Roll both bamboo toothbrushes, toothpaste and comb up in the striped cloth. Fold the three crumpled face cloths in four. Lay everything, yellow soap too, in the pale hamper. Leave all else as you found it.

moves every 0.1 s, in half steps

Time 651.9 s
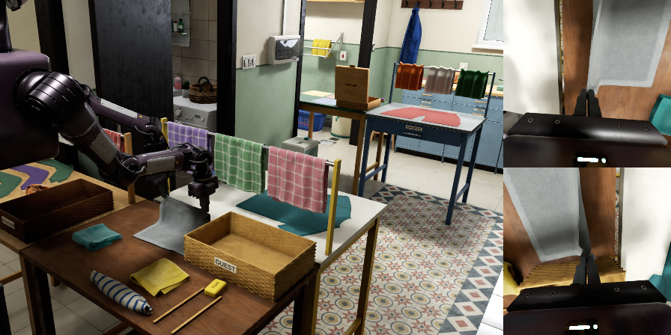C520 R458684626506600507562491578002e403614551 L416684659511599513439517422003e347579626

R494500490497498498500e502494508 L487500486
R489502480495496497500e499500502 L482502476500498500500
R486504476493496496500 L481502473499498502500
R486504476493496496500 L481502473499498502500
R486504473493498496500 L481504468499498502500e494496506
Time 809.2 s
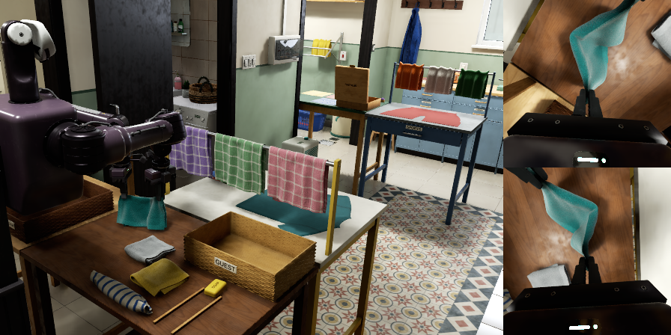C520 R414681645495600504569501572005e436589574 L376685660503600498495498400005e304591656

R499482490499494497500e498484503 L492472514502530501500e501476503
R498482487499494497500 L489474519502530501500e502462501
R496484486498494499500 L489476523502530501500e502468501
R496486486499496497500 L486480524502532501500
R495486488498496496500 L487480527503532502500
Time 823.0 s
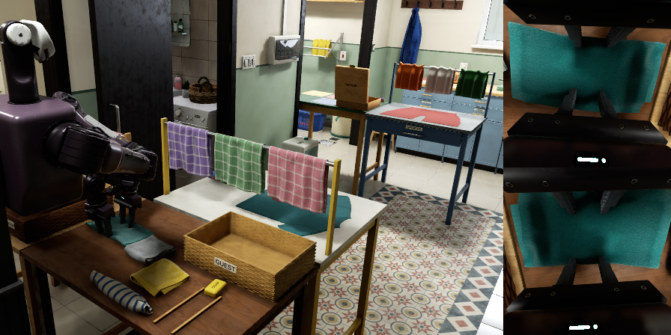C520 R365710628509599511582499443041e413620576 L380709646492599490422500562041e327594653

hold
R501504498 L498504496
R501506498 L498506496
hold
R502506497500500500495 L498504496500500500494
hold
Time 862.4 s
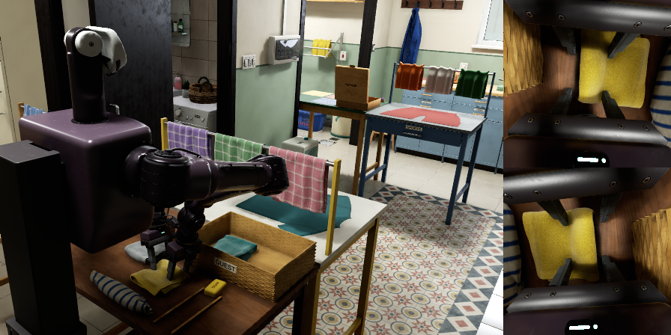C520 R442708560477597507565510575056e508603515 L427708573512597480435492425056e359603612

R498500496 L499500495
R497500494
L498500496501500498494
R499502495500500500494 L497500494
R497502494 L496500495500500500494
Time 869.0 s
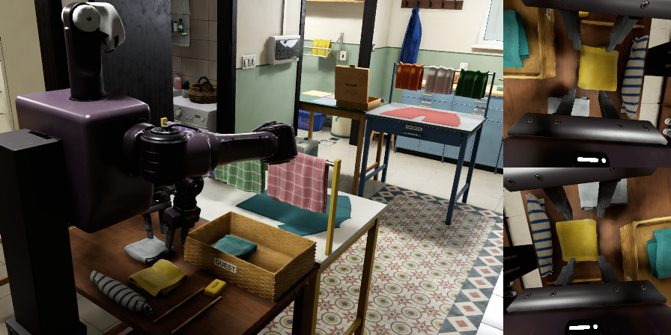C520 R441679557477597507565510576043e512581512 L425680572513597479435492424044e353583612

L499498497
hold
hold
R499500497501494498500 L498500492500492500500
R501506498501482498503 L491504483502480501503
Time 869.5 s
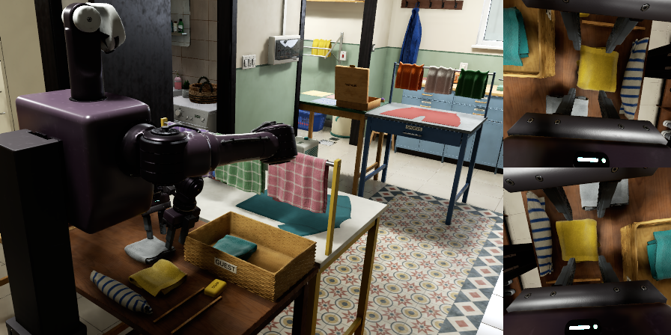C520 R441679557477597507563509577043e511581513 L424679572513597480437492423044e353583612

R501508498501472498500 L487508479502474501500
R501508498501470498500 L487508479502472501500
R500508500503472499500 L487508479502470501500
R501510498503472499504 L487508479502470501504
R501510498501470498500 L487508479502472501500
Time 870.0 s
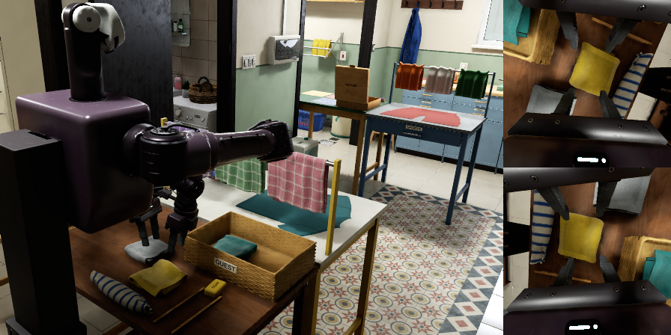C520 R441682557477597501538507592047e509581515 L421682566517597486463493407048e350587611

R501508498501470498500 L487508479500472500500
R496508502501472498500 L488508481500470500500
R491510508501470498500e473492531 L486510485499470502500
R486510513501470498500 L485510489499470502500
R485510514500470500500 L487510490499470502500
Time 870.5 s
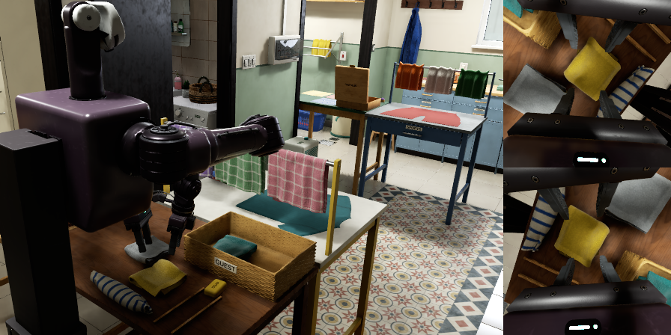C520 R439685560479598495509507599047e504579522 L417685562520598491491492401048e347590610

R486510513498470499500 L485510489499470502500
R486510513498470499500 L485510489500470500500
R486510513501470498500 L486510487500470500500e497508498
R486510513501470498500 L486510487499470502500
R486508513498470499500 L487508490499470502500
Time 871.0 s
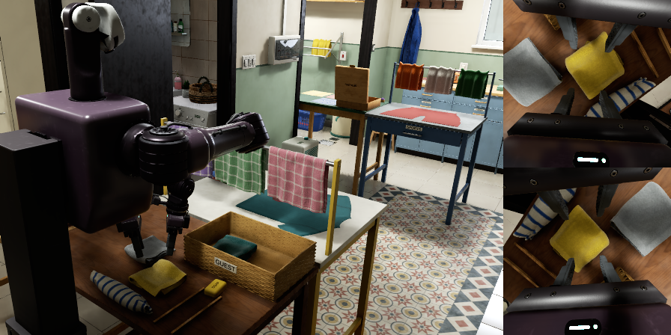C520 R435688564483598489480508598047e494580530 L413688560521598496520492402048e345593609

R487508514498470499500 L487510490500470500500
R485510514501468498500 L490510490500470500500
R484510512501468498500 L496508491499468502500
R484508512500468500500 L501508491497468501500
R486510513501466498500e460512516 L502510489498468499500
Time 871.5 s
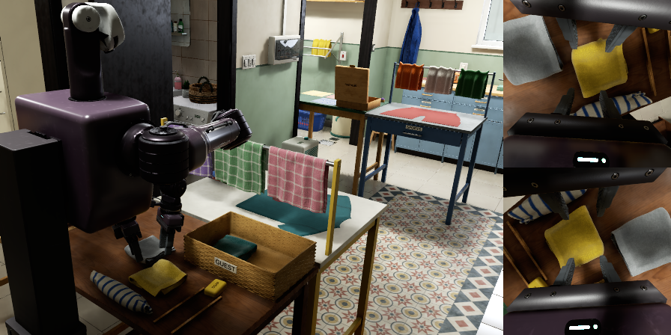C520 R431691569488598483451509587047e483579536 L411691558521598501549490413048e345598608

R484510512501466498500e460520516 L501510491500466500500
R482508511501468498500e461520515 L501510491499466502500
R484508512501468498500e459520515 L502508492500468500500
R484510512499466497500e458522508 L500510493500468500500
R487506506500476500500e470518508 L500506493498476499500
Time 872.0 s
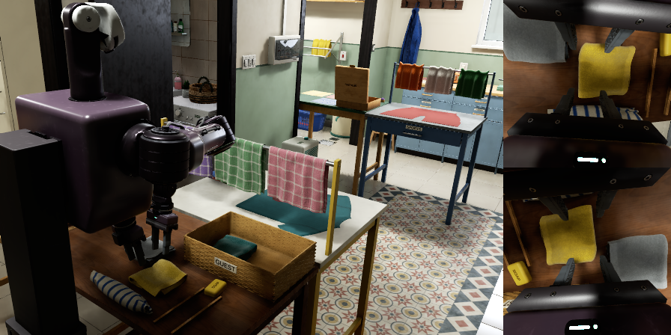C520 R426694573495598480427510567047e472585540 L411694556519598506573490433048e349603607

R495502501500490500500
L501498498500498500500
hold
hold
hold
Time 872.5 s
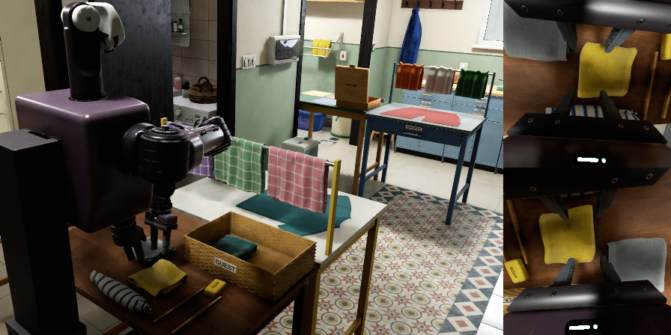C520 R426694573496598480425510566047e471586540 L411694556519598506575489435048e349603607

R498496499500496500494 L502500501503496499496
R496496500497494501500e491510499 L505502503503494499500
L503500502503496499500
R499498497
hold
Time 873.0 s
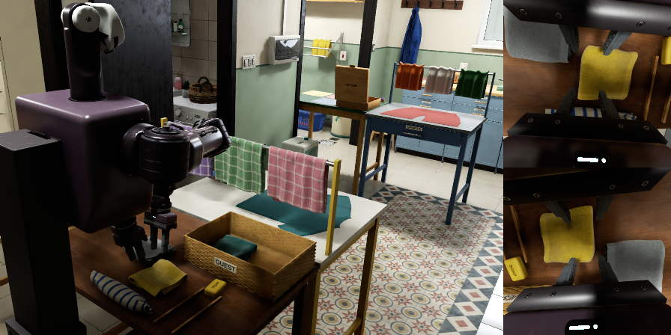C520 R425694573496598479423511563041e470587540 L412695557520598509577490437044e350604607

R500498496502500501496
hold
hold
hold
R499504497 L502504497
R499516497e492518502 L500516496e503512502
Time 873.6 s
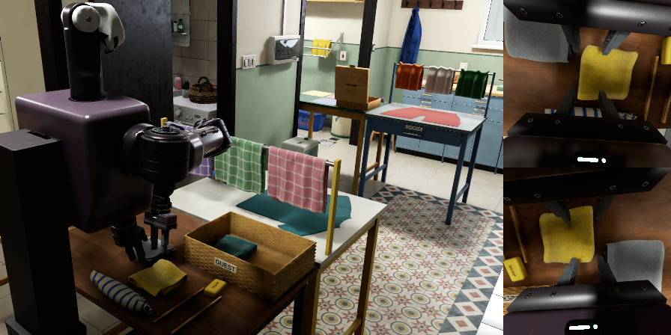C520 R425694573496598479423510564037e470587540 L412695557520598509577490437044e350604607

R499530497e495532501 L499530497e502526504
R501534498e497538501 L500534500e499534502
R501524498e497530501 L501526498e497528501
R502510497 Le499512502
hold
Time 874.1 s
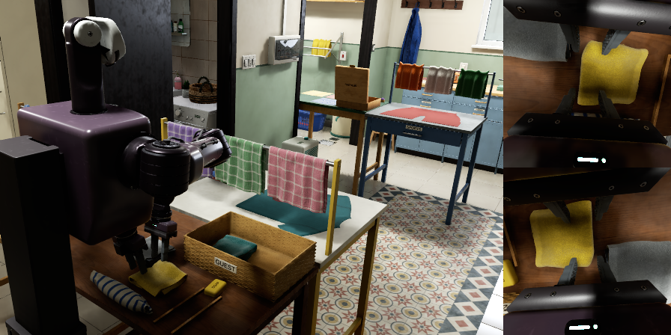C520 R425702573496598479423510563037e470594540 L412702557520598508577490437044e350611607

hold
L499500497
R499500497
hold
Re498510499
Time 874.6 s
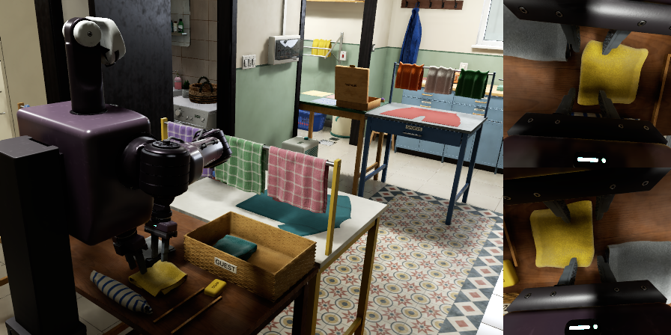C520 R425702573496598479423510563037e470594540 L412702557520598508577490437044e350611607

Re502522497
Re500526496 L502500497
R502506497e498520499 L502508497
R501512498500498500500e494518499 L501514498
R499514497e491518499 L501516498
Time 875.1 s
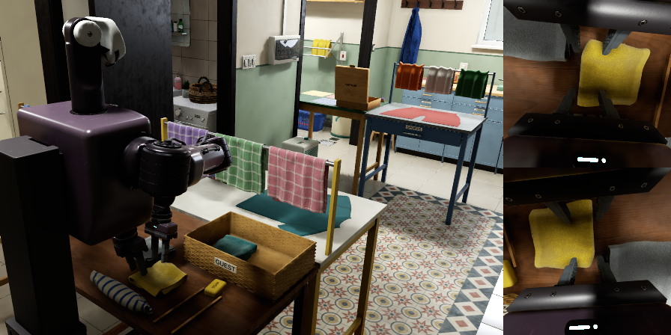C520 R425703573496598479423510563037e471599539 L412704557520598509577490437044e350612607

R499514497e491518499 L499516497
R500514496500500500500e491514499 L500518496
R502512497e490514501 L502516497498498499500
R502506497e492508502 L501508498
R500502496500500500500 L500502500500500500500
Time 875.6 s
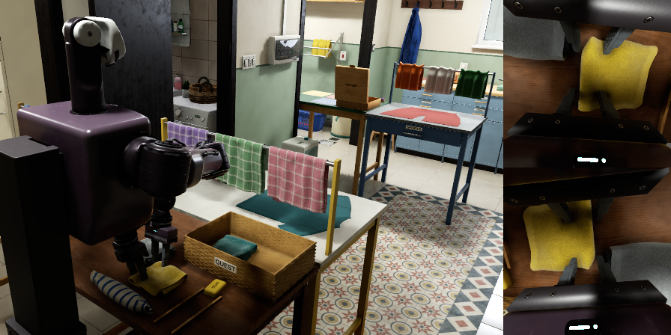C520 R425706573496598479423511563037e469602539 L412708557520598508577489437044e349612606

hold
R499500497
L501500498
R499500497
R499502497 L501502498
R500504496
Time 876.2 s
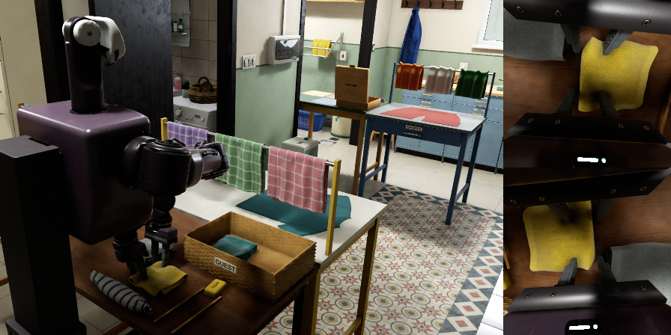C520 R425707573496598478423511563037e469602539 L412708557520598508577489437044e349612606

R500504496
L501502498
R499500497500500500494 L501502498502500501494
R499502497
R500502496
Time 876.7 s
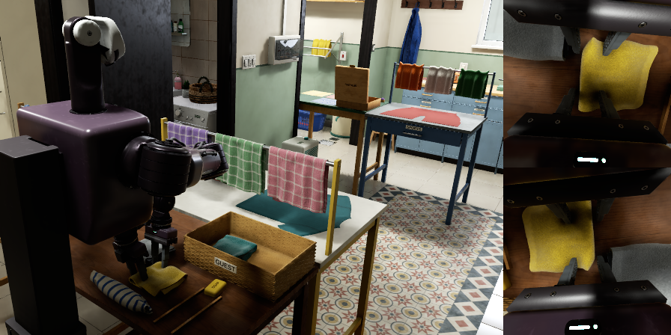C520 R425708573496598478423511562038e468603539 L412708557520598508577490437044e350613606

hold
R501502498
hold
R499502497502500501494 L501502498500500500494
hold
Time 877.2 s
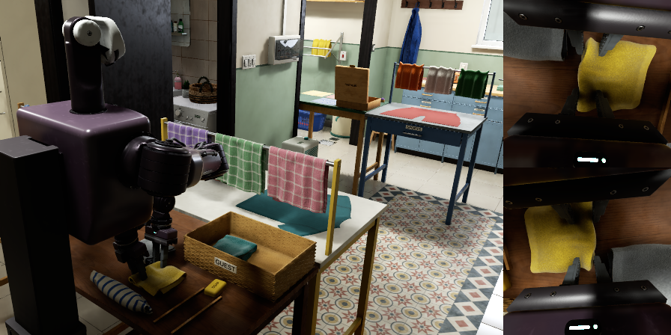C520 R425708573496598478423511562026e469603539 L413708557520598508577489437032e350613606

R501502498
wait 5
L499504497
R499504497
L499502497
R501502498
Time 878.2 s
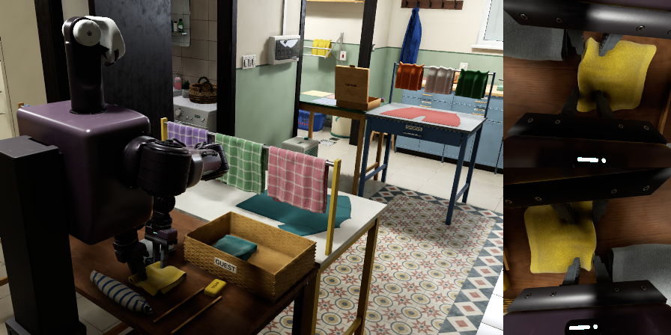C520 R425708573496598478423511562026e469603538 L413708557520598508577489437032e350613606

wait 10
R499504497
hold
hold
R501502498
hold
hold
hold
hold
R500504496
hold
hold
R501502498
hold
R499504497
hold
hold
hold
hold
hold
hold
R501502498
hold
hold
hold
hold
hold
R499504497
hold
R499502497500500500494 L501502498500500500494
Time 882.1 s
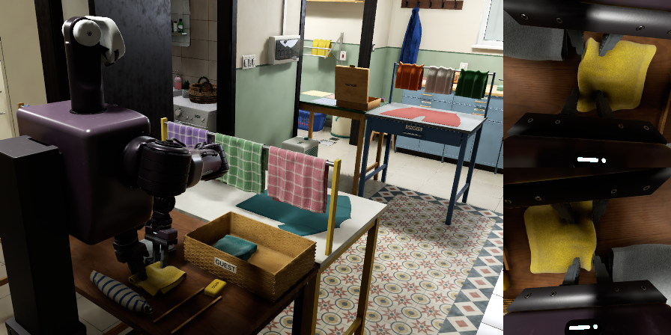C520 R425708572496598478423511563026e469603538 L413708557520598508577489437032e350613606

R502502497
hold
hold
R499504497 L501502498502500501504
hold
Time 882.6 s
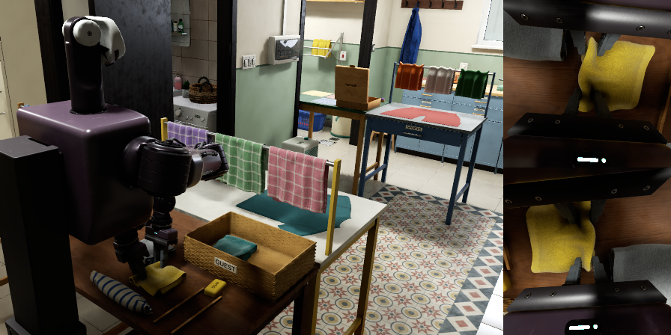C520 R426708572497597478423511562021e469603539 L413708557521598508577489437026e350613606

R499504497502500501494 L498504499501498503504
L499504497
R501502498
L498504499500500500500
R499504497
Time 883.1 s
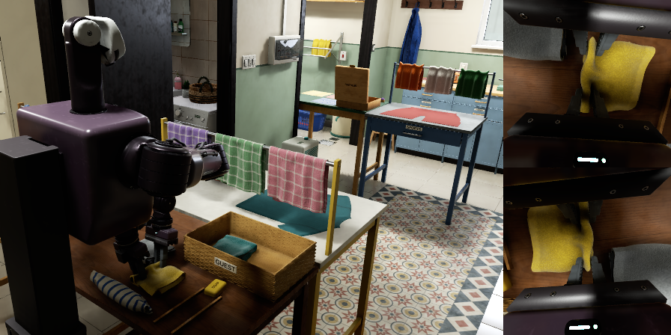C520 R426708572496598478423511562016e469603538 L413708557520598508577489437020e350613606

hold
R499502497
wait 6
R499504497
hold
hold
hold
hold
R499502497
hold
hold
R499504497
hold
hold
hold
hold
R499502497
hold
hold
hold
hold
hold
R499504497
hold
hold
hold
hold
hold
R499502497
hold
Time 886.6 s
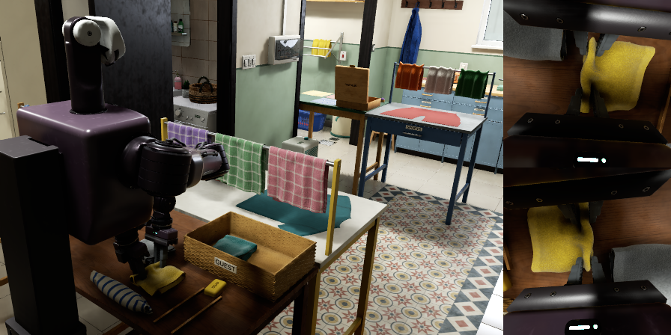C520 R426708572496598478423511562016e469603538 L413708557520598508577489437020e350613606

hold
R499504497
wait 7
R499502497
R499502497500500500494 L499504497502500501504
hold
hold
L499504497499500502505
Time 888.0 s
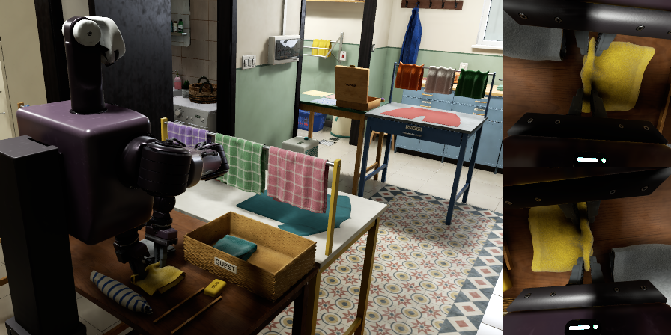C520 R426708572497597478423512562012e469603538 L413708557520598508577489437015e350613606

R501504498
L499504497502500501509
R499504497502500501496 L499504497502500501504
hold
R502502497
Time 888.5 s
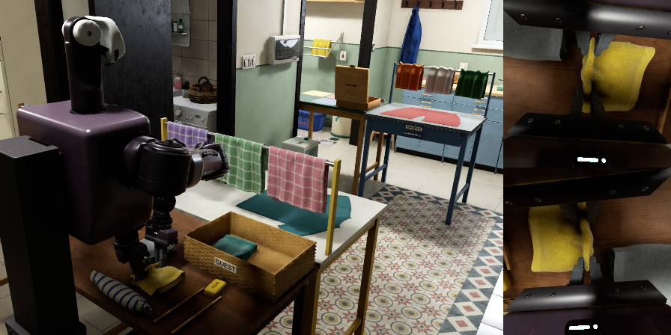C520 R426708572497598478423511562010e469603538 L413708557520598508577490437014e351613606

hold
R499504497500500500497 L499504497500500500504
hold
R501502498502500501497 L499502497
R502502497
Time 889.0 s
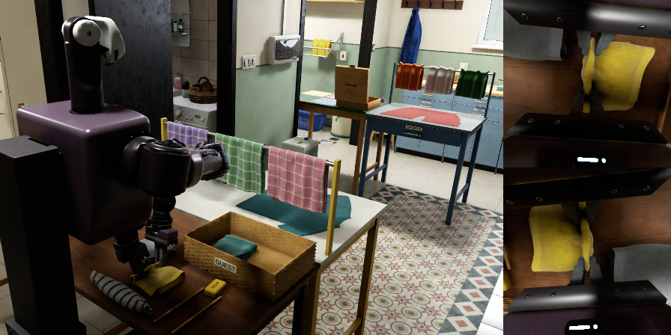C520 R426708572497598478423511562009e469603538 L413708557520598508577489437012e350613606

L502504497
hold
L500502496
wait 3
R502500497 L500500496
R502488497e497490501 L500488496e502488501
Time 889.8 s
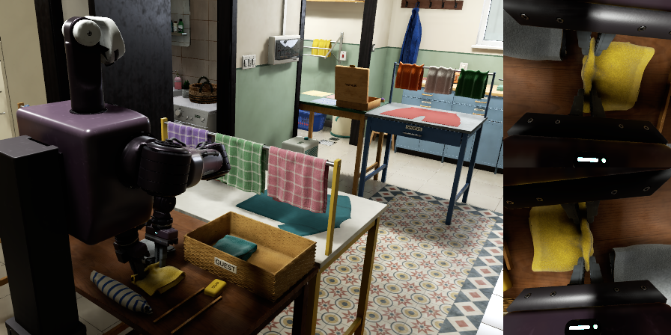C520 R426707572496598479422511562009e470603538 L413708557520598508577489437012e351613606

R501472498500500500497e496474500 L502472497e502470501
R501458498e497460501 L500458496500500500504e502458501
R500448496e502454501 L500448496e499456502
R500450496e500456500 L499452497e500458500
R502458497e497462501 L499460497e500460500
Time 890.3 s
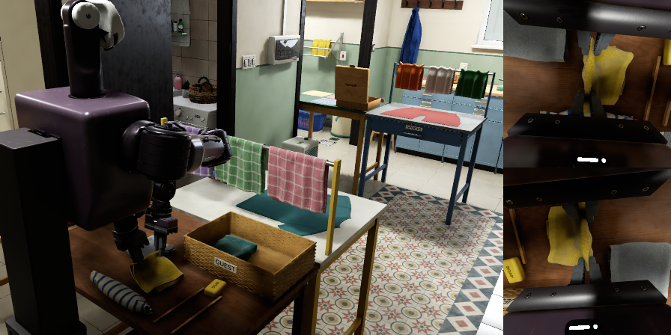C520 R426696572496598478422511562008e471592538 L413697557520598508577489438010e351603606

R501464498e495464501 L501464498e500462500
R501464498e495464501 L501464498e500464500
R501464498e496466500 L501464498e500464500
R500464496e497466501 L500462496e500464500
R500466496e496466500 L500466496e500464500
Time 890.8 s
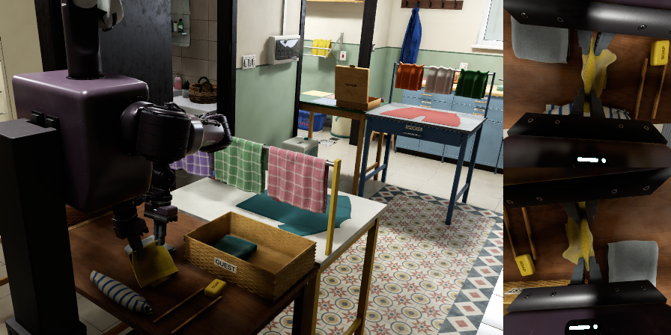C520 R426686572496598478422511562008e471582538 L413687557520598508577489438010e351593606

R502468497e493468500 L500470496e500464500
R501480498e491478499 L501480498e501470498
Le499486497
hold
R499498497
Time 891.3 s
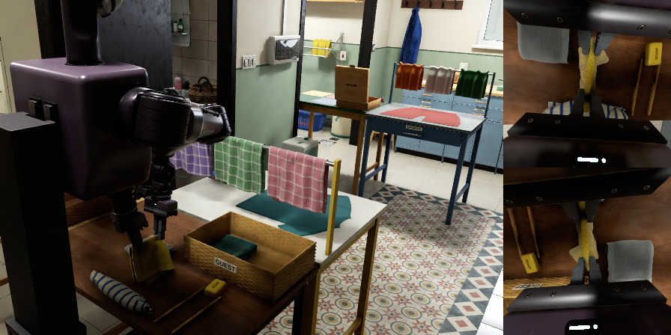C520 R426682572496598478422511562008e470577538 L413683557520598508577489438010e351588606

hold
L500498496
R504494493502506501500 L502496497502506501500
R513488489503516502500 L506488497502514504500
R521484487503522502500 L511484497504520505500
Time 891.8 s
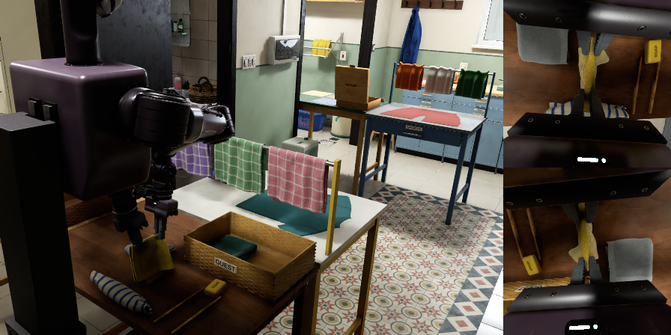C520 R427681571494598480426509567008e474577537 L414682557520598508574491434010e352588606

R522482485504522505500 L513482498505524503504
R521484484504524505500 L511482497505524503500
R521484484503524502500 L508482498505524503500
R518482485503524502500 L508484498505524503500
R520482486505524503500 L510484499504524505500e528488507
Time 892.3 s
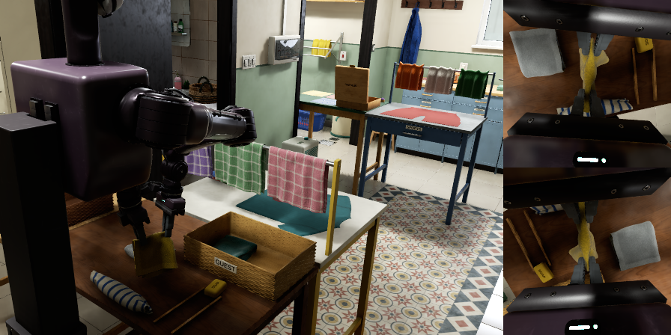C520 R433677568488598486443505582008e488576531 L417677557519598508557496418010e358586607

R520484486504524505497 L511482497504524505500e531486506
R522484485504524505500 L513482498505522503500e526488506
R522484485505524503500 L514482499505522503500
R524482486503524502500 L519482499503524502500
R528480488502524501500 L523480504502526501500
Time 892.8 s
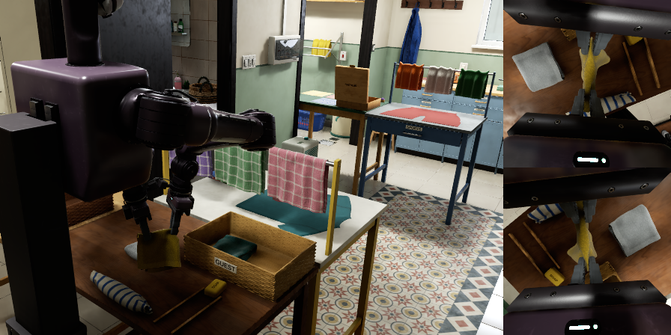C520 R439672565482598493463499593008e500576522 L421672557517598508538501407010e365583609

R528480488500524500500 L525480505502526501500
R528480488500524500500 L526480506502524501500
R528480488503526499500 L526480506501524498500
R529480487503526499500 L525480505501526498500
R527480486500524500500 L523480504502526501500
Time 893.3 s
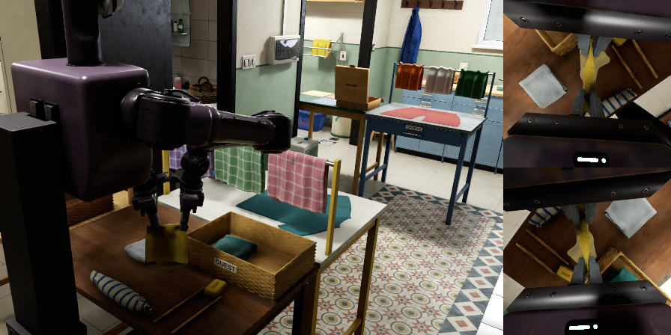C520 R447667562481598499486498599008e509575513 L428667559519598504514502401010e368579610

R528480488500524500500 L525480505502524501500e519478504
R528482488502526501500 L526480506502524501500
R528482488502526501500 L525480505503524499500
R528480488502524501500 L525480505503524499500
R525480489501526498500e518488473 L526482506503526499500
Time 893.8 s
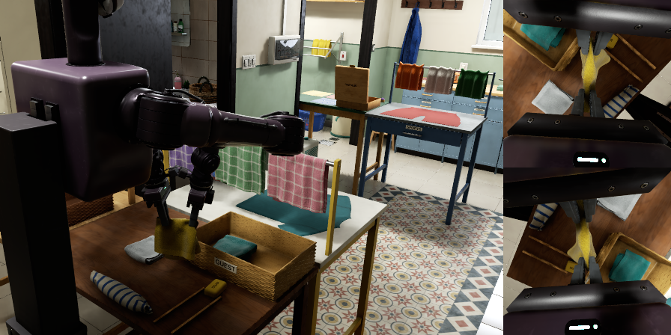C520 R455662560481598505509497600008e515573504 L435662562519598502491504401010e372574611

R525482489501528498500e514490476 L529482505500528500500
R524484491503528499500e517490471 L533482507500528500500
R526484492503528499500e514494471 L532484509503528499500
R526484492500528500500e514494471 L532484509503528499500
R524484491500528500500 L534482508501526498500
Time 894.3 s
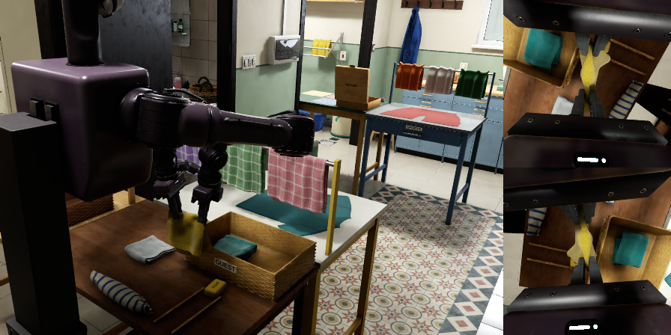C520 R463657557484598511535495593007e520571496 L444658564519598498464505407010e376570611

R524482491501528498500 L533482510501526498504
R526482492503528499500 L532482509503528499500
R526484492503528499500 L530484508503528499500
R524484491501528498500 L532484509501528498500
R518486492501522498500 L526486506501522498500
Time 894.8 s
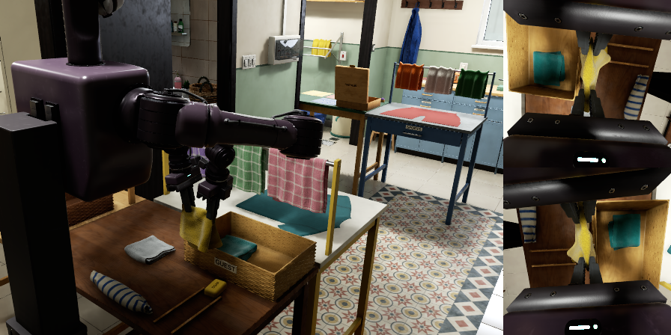C520 R470653555489598516559494581007e523569488 L454653567519598494441507419009e381566611

R509492496 L511492502
hold
L497498498500502500500
R496498500500502500500
hold
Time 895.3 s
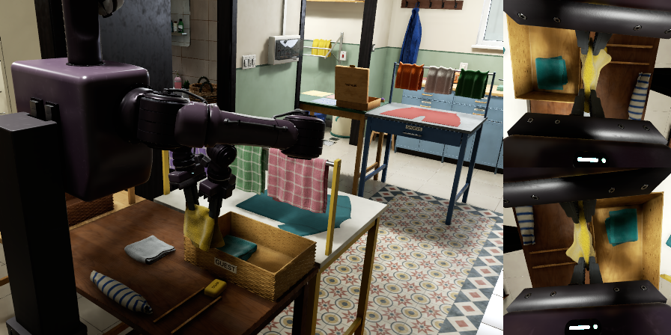C520 R471652555490598517562493578007e523569487 L455652568519598493437507422009e382565610

L498500499
R499500497
hold
hold
hold
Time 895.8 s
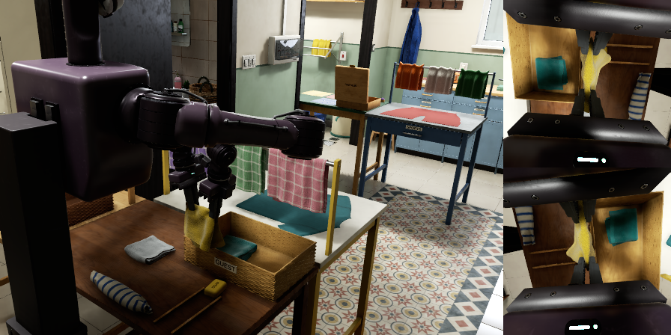C520 R471652555490598517563493578007e523569487 L455652568519598493437507422009e382566610

hold
hold
hold
hold
hold
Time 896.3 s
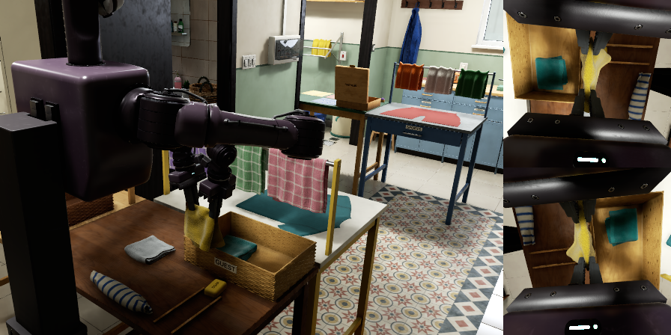C520 R471652555490598517563493578007e523569487 L455652568519598493437507422009e382566610

hold
hold
R515496502503500499500 L515496502501500498500
R532492505504500498500 L533492507504500498500
R540492507505500496500 L540490507505500496500
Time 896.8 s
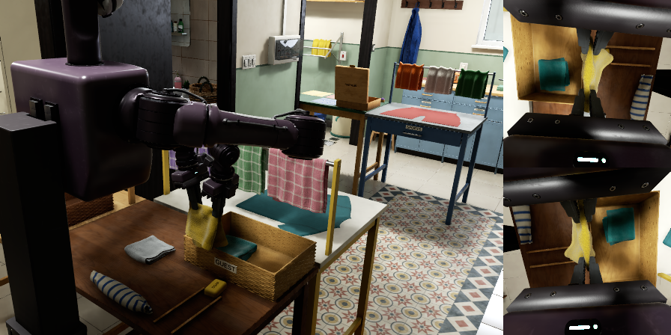C520 R475651556490598518562492578007e524568485 L459652569520598494438508422009e385565610

R542492508505500496500 L540490507505500496500e528492491
R540490507505500496500 L539492509505500496500e532490489
R537490508505500496500 L537492508505500496500
R537492508505502496500 L535490507505500496500
R537492508505502496500 L537490508506500494500
